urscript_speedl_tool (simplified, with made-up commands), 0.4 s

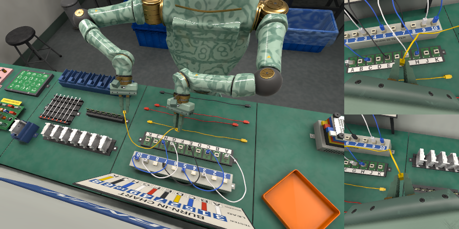R -275 659 432, -14 77 -62, -98 -20 -3, 13. L -38 697 350, -17 78 -61, -83 22 51, 13. Base. Camera 818, -8 86 51, 100 9 0

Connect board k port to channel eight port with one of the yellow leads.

right: speedl(in_tool([0.007, 0.043, -0.007, -0.14, 0.54, 0.75]), a=5)
right: rq_move(254)
left: speedl(in_tool([0.092, 0.161, 0.048, 0.11, 0.55, -0.77]), a=5)
left: rq_move(254)
set_base([0.000, 0.000, 0.000])
